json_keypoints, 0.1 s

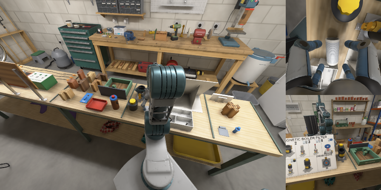R 393 -212 83, 0 0 -100, 14 -99 0, 97, tips 0 -59 157, 58 0 157, 0 58 157, -58 0 157. Base. Camera 7 118 685, 59 -40 -71, -56 -83 0
{"arm": {"points": [393.0, -212.4, 203.2, 384.7, -153.9, 83.3, 400.7, -270.3, 83.0], "thumb": [0.0, -58.5, 157.3], "index": [58.1, 0.0, 157.2], "middle": [0.0, 58.0, 157.4], "ring": [-57.8, 0.0, 157.2]}, "base": [0.0, 0.0, 0.000]}

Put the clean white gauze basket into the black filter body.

{"arm": {"points": [393.0, -212.6, 191.7, 384.7, -153.9, 71.9, 400.8, -270.8, 71.6], "thumb": [0.0, -58.8, 157.2], "index": [58.5, 0.0, 157.2], "middle": [0.0, 58.4, 157.4], "ring": [-58.2, 0.0, 157.2]}}
